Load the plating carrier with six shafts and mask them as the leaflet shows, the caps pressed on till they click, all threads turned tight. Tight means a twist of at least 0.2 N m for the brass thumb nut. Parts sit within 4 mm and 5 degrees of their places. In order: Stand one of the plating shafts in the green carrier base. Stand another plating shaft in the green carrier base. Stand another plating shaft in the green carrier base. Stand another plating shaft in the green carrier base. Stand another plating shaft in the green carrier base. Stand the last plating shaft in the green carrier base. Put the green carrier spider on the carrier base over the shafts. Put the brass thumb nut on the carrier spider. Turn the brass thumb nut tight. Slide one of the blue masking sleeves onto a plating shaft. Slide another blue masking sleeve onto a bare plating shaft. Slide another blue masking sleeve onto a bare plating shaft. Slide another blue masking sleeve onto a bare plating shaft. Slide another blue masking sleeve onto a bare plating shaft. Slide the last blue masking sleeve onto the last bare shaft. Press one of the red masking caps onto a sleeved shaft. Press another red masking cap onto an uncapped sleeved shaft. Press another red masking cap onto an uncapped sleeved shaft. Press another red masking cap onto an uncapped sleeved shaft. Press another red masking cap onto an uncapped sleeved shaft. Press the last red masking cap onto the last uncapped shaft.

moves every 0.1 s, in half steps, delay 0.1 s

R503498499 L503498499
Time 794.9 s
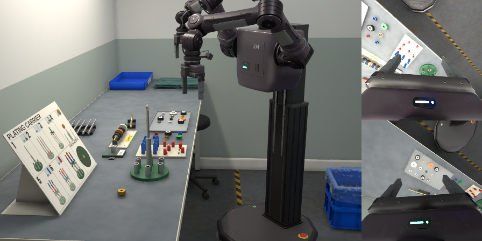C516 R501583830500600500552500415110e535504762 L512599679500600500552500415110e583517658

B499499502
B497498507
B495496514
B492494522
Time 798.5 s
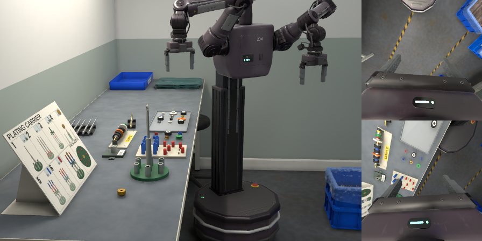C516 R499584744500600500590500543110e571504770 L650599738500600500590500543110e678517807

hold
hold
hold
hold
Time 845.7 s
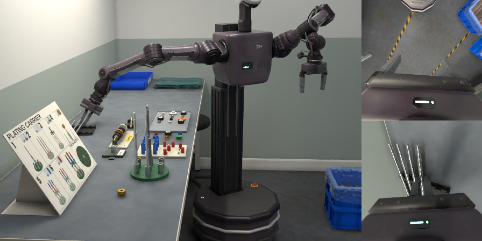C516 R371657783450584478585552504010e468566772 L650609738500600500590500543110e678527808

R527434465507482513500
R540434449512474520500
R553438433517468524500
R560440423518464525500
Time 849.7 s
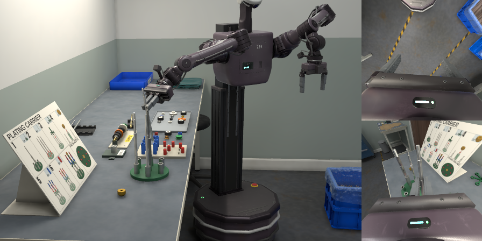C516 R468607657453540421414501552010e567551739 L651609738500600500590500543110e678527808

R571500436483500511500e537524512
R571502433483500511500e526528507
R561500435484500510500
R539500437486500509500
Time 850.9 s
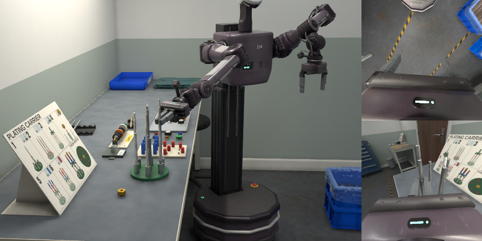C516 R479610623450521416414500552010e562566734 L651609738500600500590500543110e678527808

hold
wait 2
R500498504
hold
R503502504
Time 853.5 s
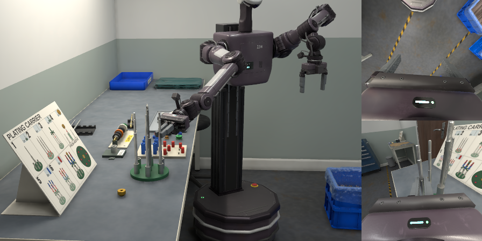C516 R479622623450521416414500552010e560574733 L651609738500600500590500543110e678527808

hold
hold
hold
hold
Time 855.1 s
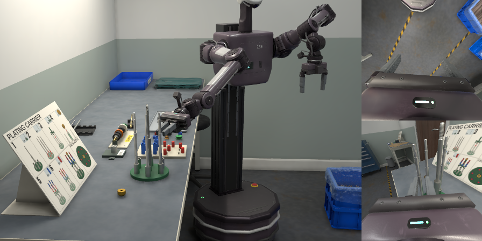C516 R480622631448521417416504554018e565569735 L651609738500600500590500543110e678527808

R458488586488520480500
R442490591486524475500
R434490592484524474500e483458498
R429490594484526474500
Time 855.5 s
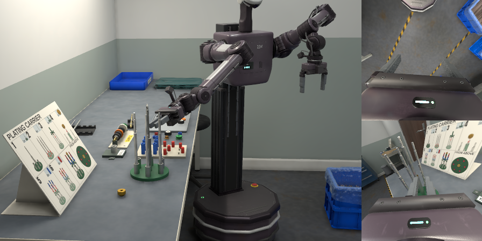C516 R468620651438522424428524565018e565560736 L651609738500600500590500543110e678527808

R429492594485526472500
R431494595487526473500
R431494595486526475500
R432500593484526474500e459462497
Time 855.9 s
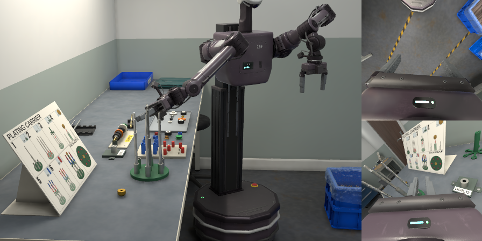C516 R453619671430528435449544574018e559551736 L651609738500600500590500543110e678527808

R432506593484528474500e450464497
R432512593484528474500
R434518594484526474500
R434520594485526472500
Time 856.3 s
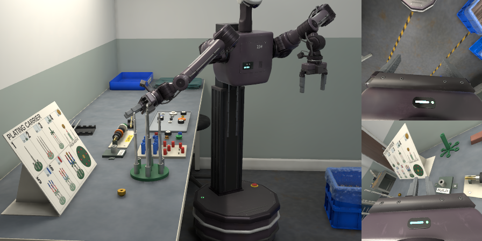C516 R438622691424536446476562575018e547544735 L651609738500600500590500543110e678527808

R436520593485526472500
R436520593484526474500
R434520594484526474500
R434520592485526472500
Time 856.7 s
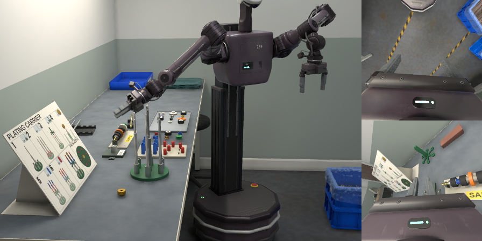C516 R423627712423546457505572569018e532540736 L651609738500600500590500543110e678527808

R436522593487526473500
R436522593486526475500
R436520593484526474500
R437520591484526474500
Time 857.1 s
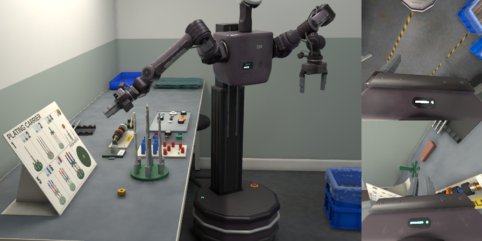C516 R409632732426557466533576556018e515540739 L651609738500600500590500543110e678527808

R439522592484526474500
R439522592485524472500
R439520592485524472500
R437520591484526474500
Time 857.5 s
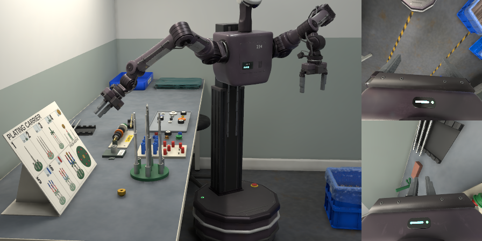C516 R395638752433569472558572539018e496543747 L651609738500600500590500543110e678527808

R437520591484526474500
R437520591484526474500
R441520589484526474500
R444522582485524477500
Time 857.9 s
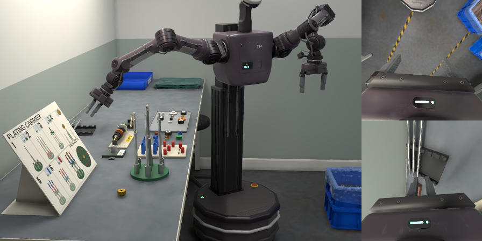C516 R381643771443579476577561517018e479553759 L651609738500600500590500543110e678527808

R448524570488520480500
R459524549491514486500
R471522530496508491500
R484514514
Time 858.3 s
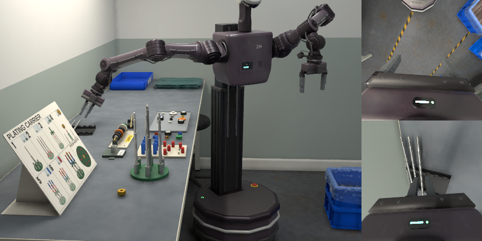C516 R371649782450584477585552504018e469565770 L650609738500600500590500543110e678527808

R493510505
hold
hold
R499498502
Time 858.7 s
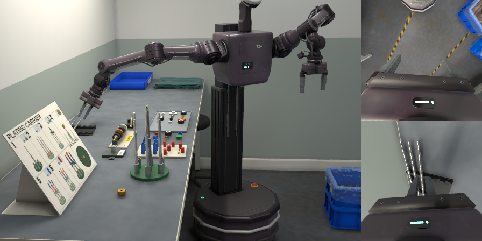C516 R370650783450584477585552504018e469566771 L651609738500600500590500543110e678527808

hold
hold
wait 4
R497504501
R493510501
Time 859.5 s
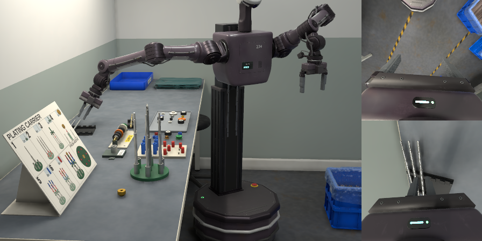C516 R370650783450584477585552504018e468567771 L651609738500600500590500543110e678527808

R487522503
R483528502
R481532502
R481530502
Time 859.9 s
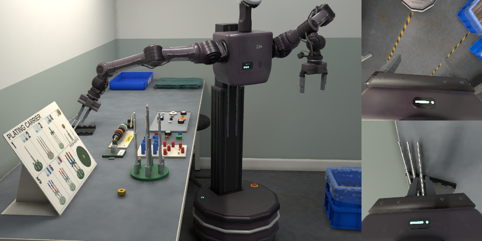C516 R367656783450584477585552504018e466572776 L651609738500600500590500543110e678527808

R486524502
R492514503
R497504501
R499500502500502500500
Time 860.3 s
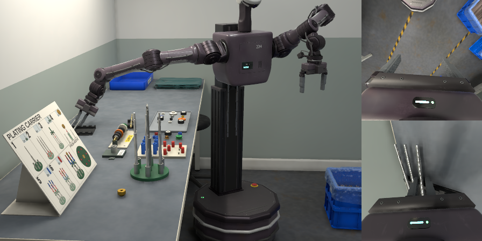C516 R364661782450584477585552504018e465576779 L651609738500600500590500543110e678527808

R501500503
R501500503500500500482
hold
hold
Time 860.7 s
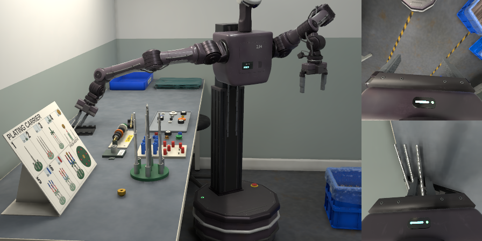C516 R364661782450584477585552504018e465576779 L651609738500600500590500543110e678527808

hold
hold
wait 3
R501490503
R504478502
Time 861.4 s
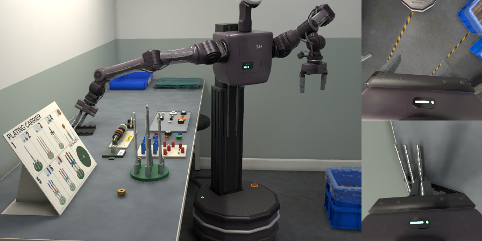C516 R364660782450584477585552503010e465576779 L651609738500600500590500543110e678527808

R507458495501496503500
R514444487502492505500
R525436470505486512500
R537436454510480516500
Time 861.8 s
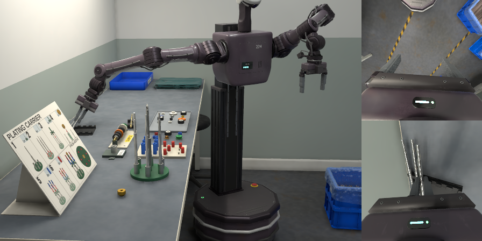C516 R365651780449583477584554508010e468567771 L651609738500600500590500543110e678527808

R550440438514472521500
R559444429517466524500
R563446427518464527500
R563446427518466525500
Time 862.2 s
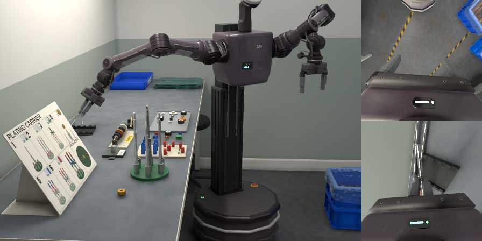C516 R377639765441576473569565532010e481550757 L651609738500600500590500543110e678527808

R563446427518466525500
R561444426517464524500
R561444426516464526500
R562446424516464526500e584484455
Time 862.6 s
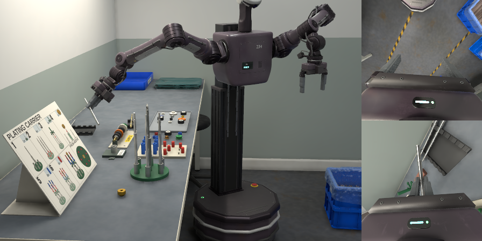C516 R390627748434568466543570557010e499541746 L651609738500600500590500543110e678527808

R564446425517466524500
R564446425518466525500
R564450423518464527500
R565454421516464526500
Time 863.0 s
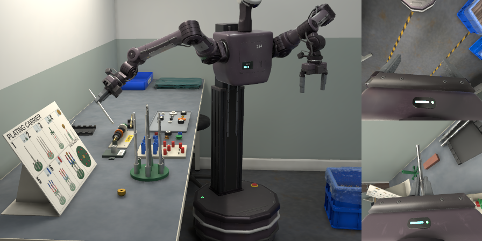C516 R404616731432560457511566575010e518540738 L651609738500600500590500543110e678527808

R566466419517464524500
R569476419517464524500
R572484418516466526500
R573488416516466526500
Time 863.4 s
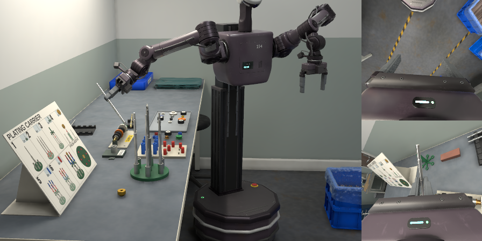C516 R419609712434553446477554581010e536542735 L651609738500600500590500543110e678527808

R573490414517464524500
R573492416517464524500
R573490416518464527500
R574490417518464527500
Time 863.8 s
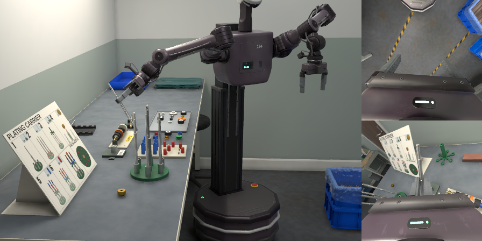C516 R435608693440548436447535577010e551548734 L651609738500600500590500543110e678527808

R575492415517466524500
R574492417517466524500
R568492425515468523500
R558492435512472520500
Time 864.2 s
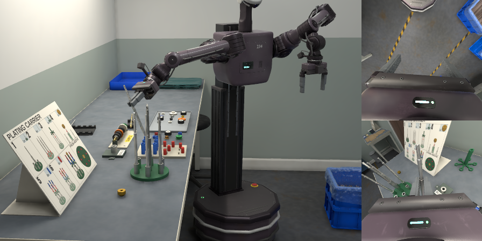C516 R452607674449547428423513563010e562555736 L651609738500600500590500543110e678527808

R542492454508480515500
R527494473506486510500
R514496489
R504496500
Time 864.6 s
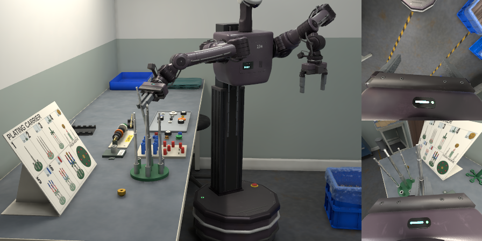C516 R460606664455547424414501552010e565557736 L651609738500600500590500543110e678527808

hold
hold
hold
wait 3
R504498493495500504500
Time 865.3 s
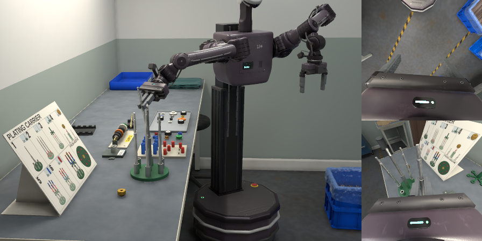C516 R460606664455547424414501552010e565557736 L651609738500600500590500543110e678527808

R509500478488500510500
R516502461480500512500
R519502447475500514500e505522498
R510504438477500515500e490524493
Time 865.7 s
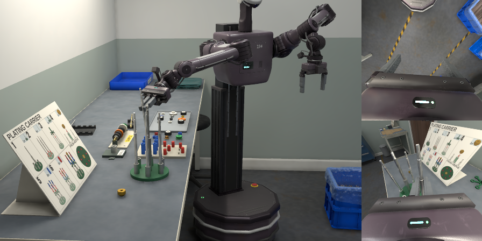C516 R463607655451533419414500552010e567561737 L651609738500600500590500543110e678527808

R499502432480500512500
R486502436487500507500
R475500444494500504500
R474502459
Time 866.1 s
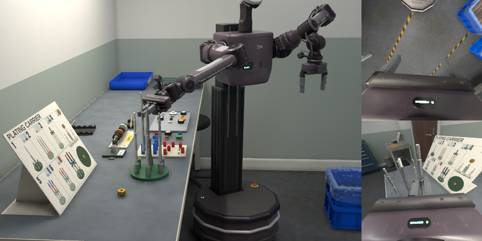C516 R460609640450521416414500551010e559566733 L651609738500600500590500543110e678527808

R481504472
R489504486
R496504495
hold
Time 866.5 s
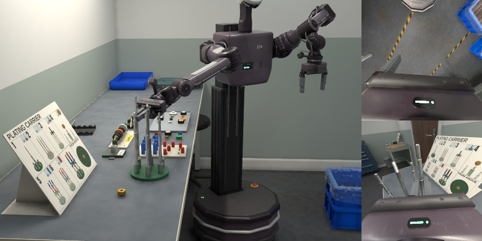C516 R457610636450521416414500551010e555569732 L651609738500600500590500543110e678527808

R501498503
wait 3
R501500503
R501504503
R501506503
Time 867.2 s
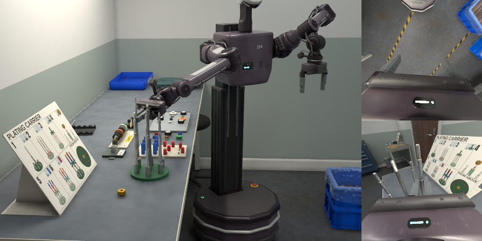C516 R457611636450521416414500551010e554569732 L651609738500600500590500543110e678527808

R500506504
R500508504
R502508505
R501508503
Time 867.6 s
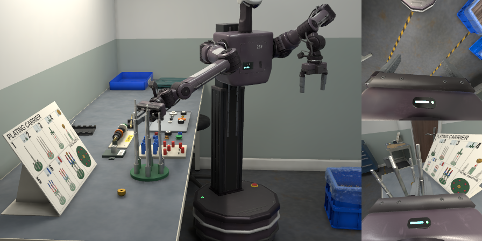C516 R457614636450521416414500551010e554571731 L651609738500600500590500543110e678527808

R501508503
R501508503
R503506504
R503506504
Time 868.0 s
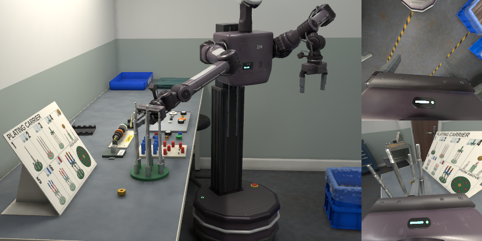C516 R457616636450521416414500551010e553572731 L651609738500600500590500543110e678527808

R501508503
R501508503
R501508503
R503508504
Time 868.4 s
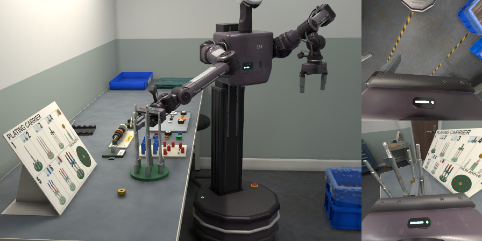C516 R457619636450521416414500551010e553573731 L651609738500600500590500543110e678527808

R503506504
R501506503
R501508503
R501506503497500501510
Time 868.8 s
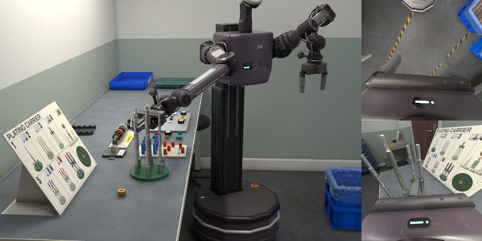C516 R457621636450521416414500551010e552575731 L651609738500600500590500543110e678527808

R501504503497500501508
R501500503500500500500
hold
hold
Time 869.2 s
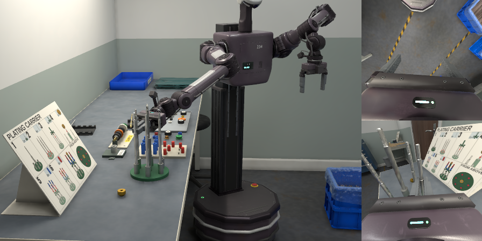C516 R457622636450521416414500551011e552576731 L651609738500600500590500543110e678527808

hold
hold
hold
hold
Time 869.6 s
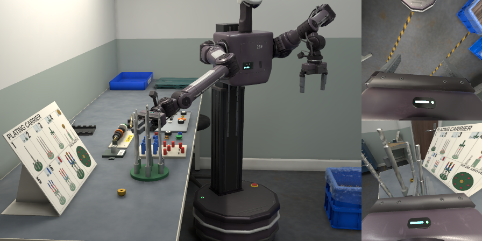C516 R457622636450521416414500551018e552576731 L651609738500600500590500543110e678527808

hold
R507496513
R512492524
R513482536497504496500
